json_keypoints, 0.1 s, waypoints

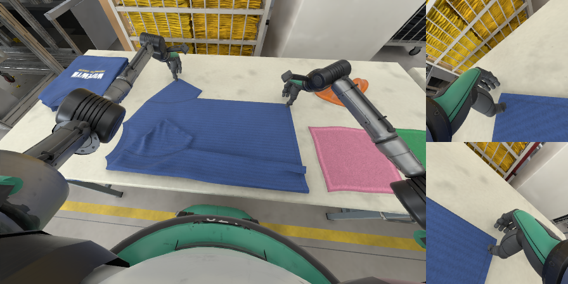R 612 -252 835, 3 1 -100, 100 0 3, 44, tips 15 17 124, 21 76 126, 4 76 125, -12 77 122, -27 79 110. L 743 248 833, 2 -1 -100, -100 -1 -2, 44, tips 15 -17 124, 21 -76 126, 4 -76 125, -12 -77 122, -28 -79 109. Base. Head 6 53. Camera 129 7 1272, 49 6 -87, 10 -100 -1
{"right": {"points": [608.8, -253.4, 955.2, 580.1, -252.3, 834.4, 644.2, -252.4, 836.2], "thumb": [15.0, 17.2, 124.4], "index": [20.8, 76.5, 125.7], "middle": [3.9, 76.2, 125.2], "ring": [-12.5, 76.6, 121.7], "little": [-27.1, 79.1, 109.7]}, "left": {"points": [739.9, 249.2, 952.6, 711.1, 248.2, 831.9, 774.8, 248.6, 833.5], "thumb": [14.8, -17.3, 124.2], "index": [21.0, -75.9, 125.5], "middle": [3.8, -76.2, 125.4], "ring": [-12.4, -76.8, 121.9], "little": [-27.9, -79.1, 109.5]}, "base": [0.0, 0.0, 0.000], "head": [0.099, 0.919]}

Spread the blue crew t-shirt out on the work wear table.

{"right": {"points": [608.8, -252.9, 947.7, 580.1, -252.2, 826.9, 644.2, -252.3, 828.7], "thumb": [15.2, 17.6, 124.6], "index": [20.7, 76.6, 125.7], "middle": [3.9, 76.1, 125.1], "ring": [-12.4, 75.8, 121.7], "little": [-28.0, 79.4, 109.8]}, "left": {"points": [740.4, 248.1, 945.1, 711.4, 248.1, 824.5, 774.1, 248.6, 825.8], "thumb": [14.9, -17.5, 124.3], "index": [20.8, -75.3, 125.1], "middle": [3.8, -76.1, 125.3], "ring": [-12.3, -76.0, 121.9], "little": [-27.0, -79.0, 108.7]}, "base": [0.6, 0.0, 0.000]}
